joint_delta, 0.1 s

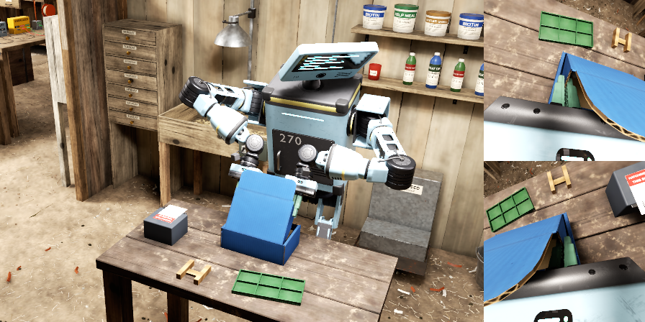R joints 128 25 -123 122 -126 67 113, 490 -102 151, 62 0 -79, -6 -100 -4, 3. L joints 96 34 -87 122 -137 91 92, 490 106 153, 62 0 -78, 6 -100 4, 3. Torso joints 481. Base. Camera 1999 573 1032, -84 -37 -40, -42 91 4

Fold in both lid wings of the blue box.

R459483470554336580623501 L466501449550349520565501 B500500500
